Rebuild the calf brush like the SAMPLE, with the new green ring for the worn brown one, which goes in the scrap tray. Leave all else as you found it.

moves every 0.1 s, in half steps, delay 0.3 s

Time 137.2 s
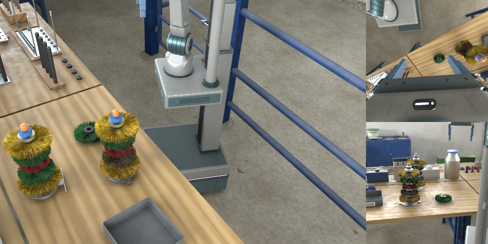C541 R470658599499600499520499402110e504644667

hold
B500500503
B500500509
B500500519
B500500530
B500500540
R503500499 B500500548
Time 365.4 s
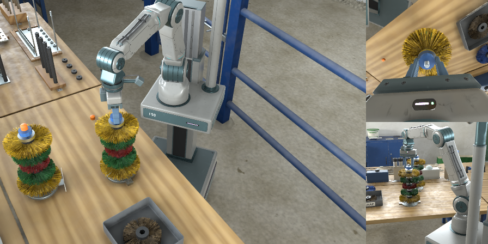C541 R454716505500600499515499401040e496651582

hold
hold
hold
hold
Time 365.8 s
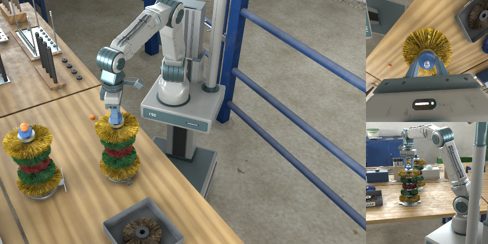C541 R454716505500600500503500400041e496651581

R500500500500524500500
R500500500500546500500
R500500500500538500500
hold
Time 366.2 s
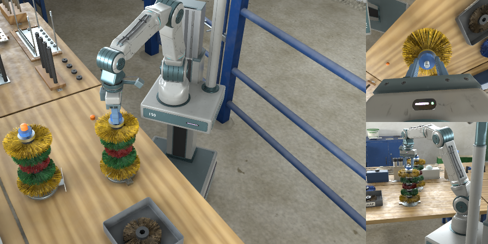C541 R454716505500600500505500400041e496651581

hold
R500500500500504500519
hold
hold
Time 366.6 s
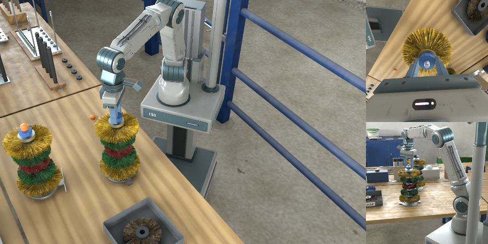C541 R454716504500600500486500401040e497651581

hold
R500494500
R500468500
R497438501
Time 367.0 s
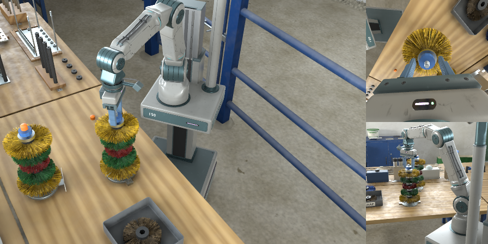C541 R454716505500600500484500401059e497651581

R495422509500502500500
R489428520500508500500
R477466545500518500500
R462508569500526500500
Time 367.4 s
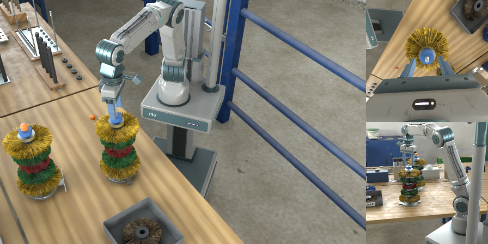C541 R454707505500600499484499401059e497651582

R453538583500532500500
R454550588500536500500
R454560586500536500500
R455564584502536501500
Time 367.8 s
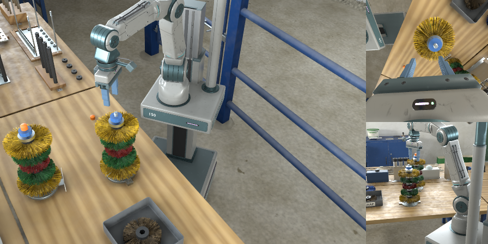C541 R448703516500600499470499405059e496649588

R456570580502536501500
R459574577500536500500
R463576574500536500500
R463580572500536500500
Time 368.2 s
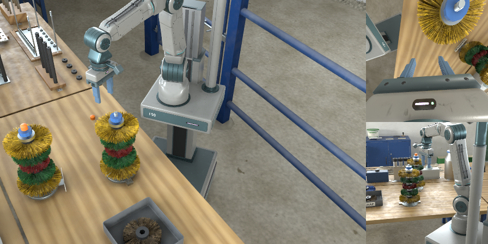C541 R439716534500600500446500416059e496646598

R462582569502536501500
R461580571502536501500
R461580571499536502500
R463580572499536502500
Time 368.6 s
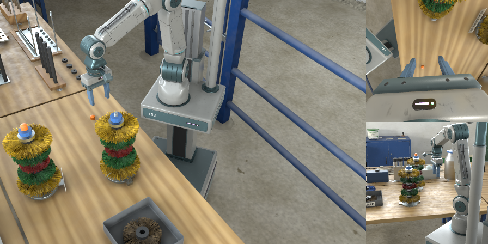C541 R431732549500600499426500433059e495645602

R463580572500536500500
R461582571502534501500
R461582571502534501500
R464578570500534500500
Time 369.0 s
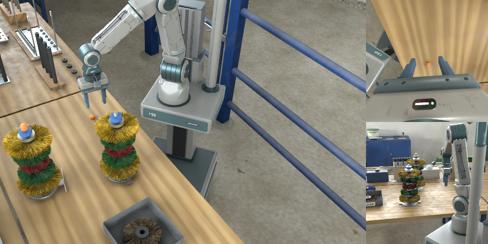C541 R423750564500600499411499455059e491646599

R468566559500530500500
R474552546499524502500
R487528525499514502500
R497510509
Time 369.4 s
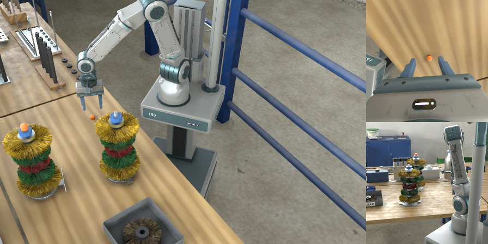C541 R415767579500600500402500478059e482650591

hold
hold
hold
hold
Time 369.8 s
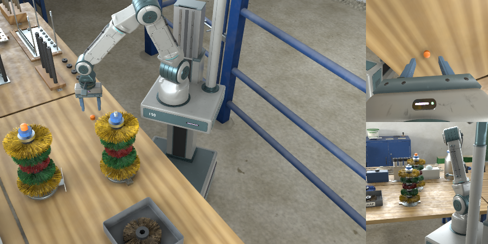C541 R412772584499600499401499487059e476653588

R500528500
R500554500
R500560500503502499500
R500544500
R500522500
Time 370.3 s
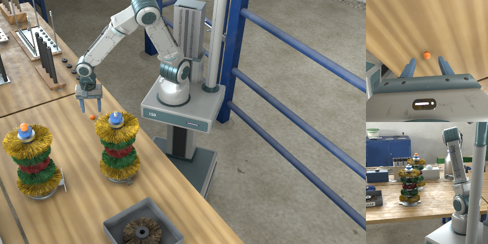C541 R412776584499600500401499487059e475654587

R500506500
R499500502
hold
R500500500500500500460
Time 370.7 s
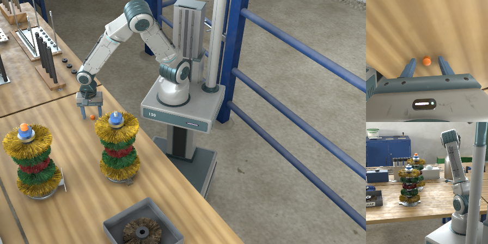C541 R412783584500600501401500487059e469658583

R502500501500500500460
R500500500500500500460
R500500500500500500476
R500494500
R501468498500498500500
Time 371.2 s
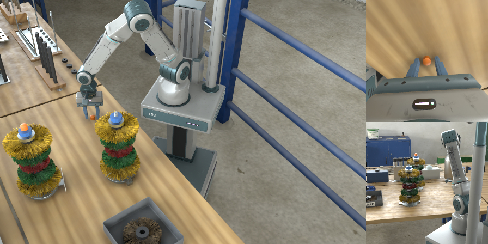C541 R412783584500600501401500487024e469658583

R503440492500492500500
R515420473500474500500
R526412454500456500500
R533416439501440498500
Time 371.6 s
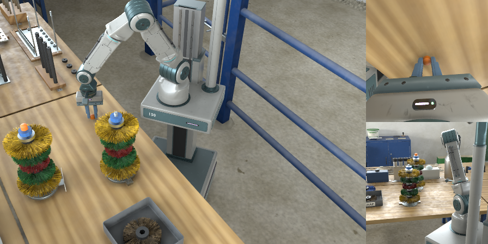C541 R412781584500600501401500487020e471657584

R536422430501430498500
R538426424499426497500
R540426425498426499500
R539426427500428500500
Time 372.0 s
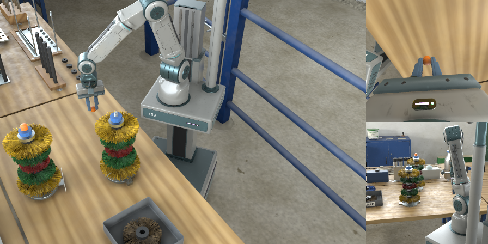C541 R417763575499600500409500459020e483650592

R539426427500428500500
R540426425499426497500
R540426425499426497500
R540426425500428500500
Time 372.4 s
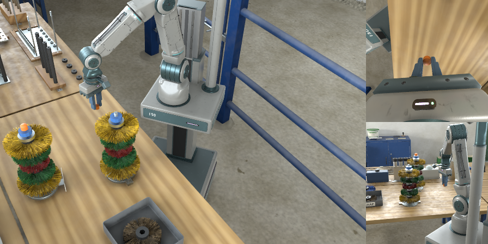C541 R425748560499600500443500418020e491646599

R540428425500428500500
R540428425499426497500
R538428424499426497500
R539426427500428500500
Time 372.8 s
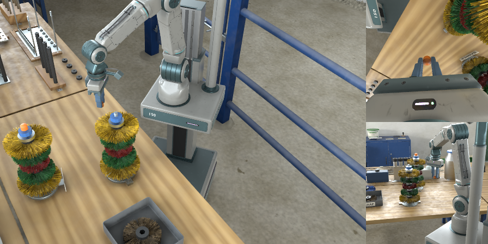C541 R433732544499600500493500400020e494645601

R539426427500428500500
R540426425498426499500
R538428424499426497500
R537432428500430500500
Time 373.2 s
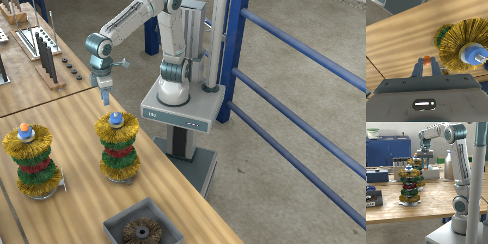C541 R442716528500600500545500411020e494646597

R535446434500434500500
R527484450500450500500
R517522468498468499500
R507542485498486499500
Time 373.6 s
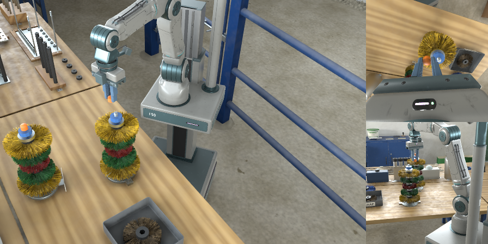C541 R450700512500600500584500446020e493649589

R501542496
R500534500500500500500
R500526500
R499514502
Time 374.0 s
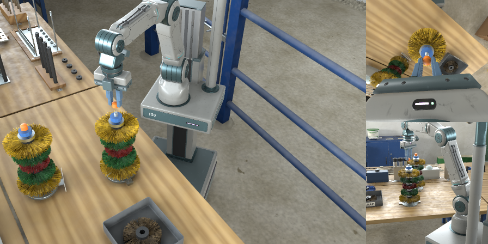C541 R454702505500600500595500470020e493651584

hold
hold
R500508500
R500518500
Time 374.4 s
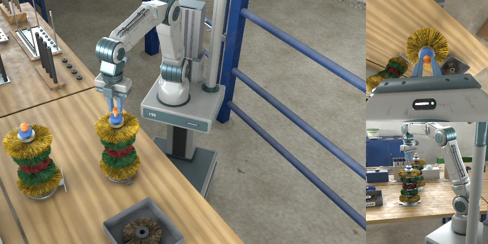C541 R454708505500600500595500470020e493651584

R500522500
R500520500
hold
hold
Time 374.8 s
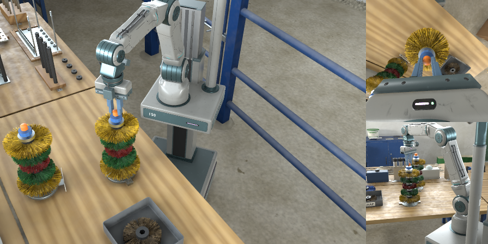C541 R454710505500600499595500470020e493651584

R502514501
R502508501
R500502500
R500498500
R500496500
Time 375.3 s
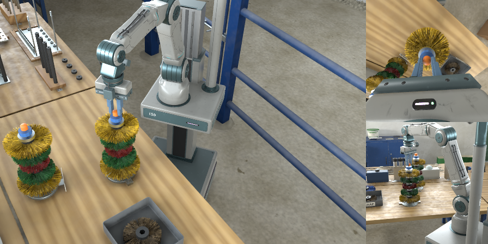C541 R454710505499600499595501470020e493651584

hold
hold
R500500500500500500500
hold
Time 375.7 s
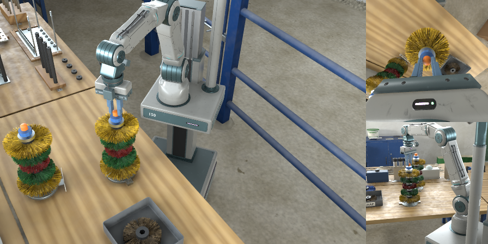C541 R454710505499600500595501470020e493651584

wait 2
R500500500500500500540
R500500500500500500540
R500500500500500500540
R500500500500500500540
R500500500500500500540
R500500500500500500525
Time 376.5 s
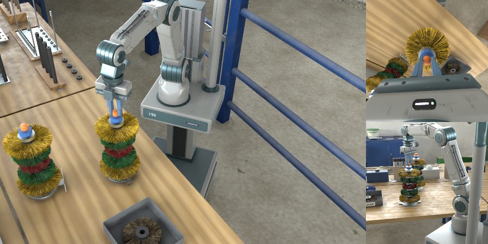C541 R454710505499600500595501470020e493651584

hold
hold
hold
hold
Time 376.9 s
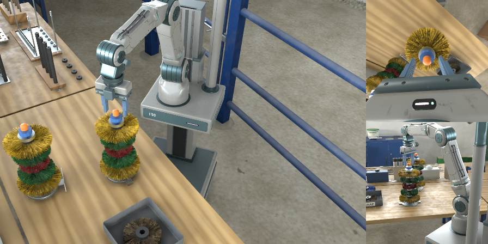C541 R454710505499600500595501470060e493651584

R500488500501500498500
R500456500
R500424500
R500402500
R500398500
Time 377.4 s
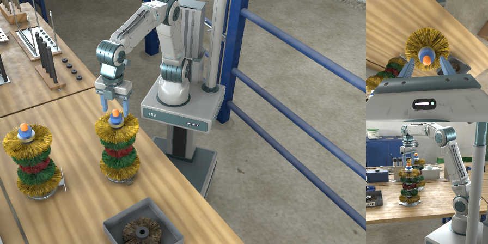C541 R454709505499600500595501470066e493651583

R498410499
R499436502
R500468500
hold
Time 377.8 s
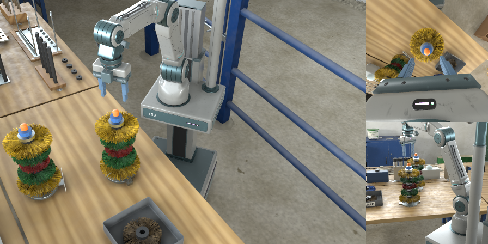C541 R454690505500600500595500470066e492652581

hold
hold
hold
hold
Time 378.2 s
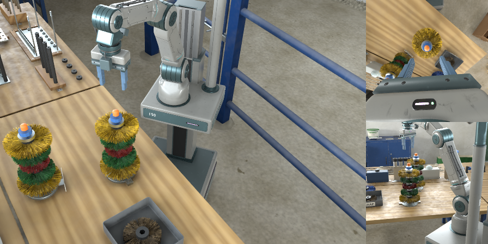C541 R454681505500600500595500470066e490653579

hold
hold
hold
hold
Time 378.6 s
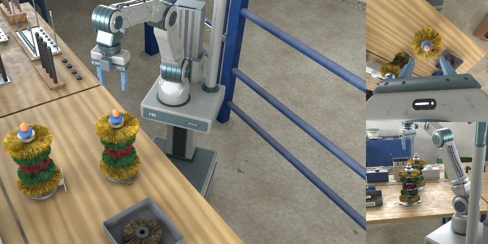C541 R454682505500600500595500470066e490653579

hold
hold
hold
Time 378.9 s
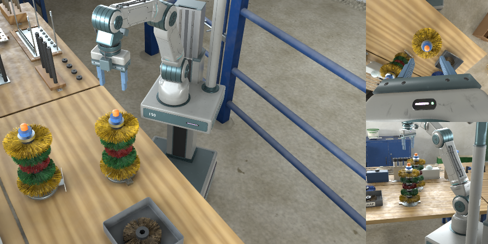C541 R454682505500600500595500470066e490653579

hold
hold
hold
hold
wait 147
done
